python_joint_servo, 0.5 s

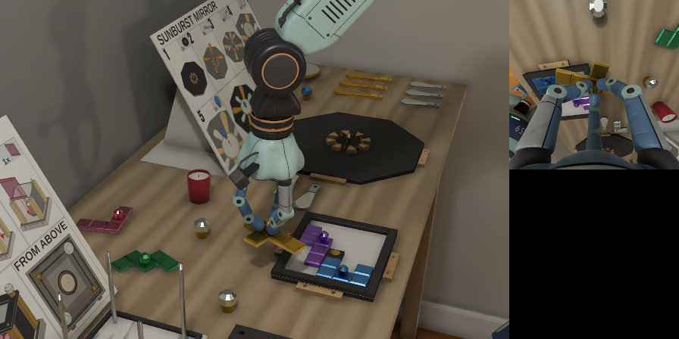R joints -11 27 100 -3 43 71, 479 94 93, 1 0 -100, 53 -85 1, 10, tips 0 -11 146, 11 6 147, -13 8 146. Torso joints 249. Base. Camera 484 994 671, 2 -88 -48, -100 -2 1
arm.servo_j([-0.189, 0.478, 1.754, -0.048, 0.744, 1.234])
arm.gripper.move(0.010)
arm.move_thumb(0.000, -0.011, 0.146)
arm.move_index(0.011, 0.006, 0.147)
arm.move_middle(-0.013, 0.008, 0.146)
torso.move(0.249)
base.move(0.000, 0.000, 0.000)

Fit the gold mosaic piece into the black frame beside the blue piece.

arm.servo_j([-0.191, 0.402, 1.899, -0.055, 0.684, 0.572])
arm.gripper.move(0.000)
arm.move_thumb(0.000, 0.000, 0.141)
arm.move_index(-0.003, -0.002, 0.138)
arm.move_middle(0.001, 0.000, 0.138)
